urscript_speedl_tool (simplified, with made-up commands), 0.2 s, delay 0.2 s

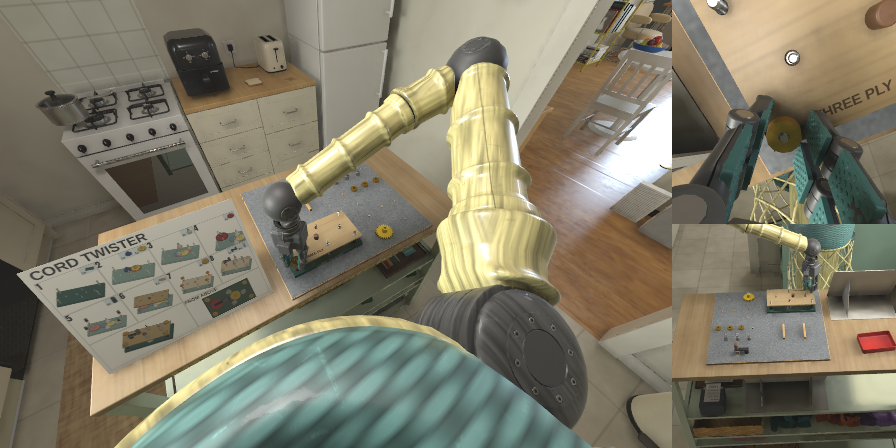R -118 608 383, 0 100 0, 98 0 -19, 30. Base. Head -36 50. Camera 1594, 0 76 65, 100 0 0

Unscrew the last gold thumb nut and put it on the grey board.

speedl(in_tool([0.000, 0.000, 0.000, 0.00, 0.00, 0.00]), a=5)
rq_move(255)
set_base([0.000, 0.000, 0.00])
set_head([0.00, 0.00])
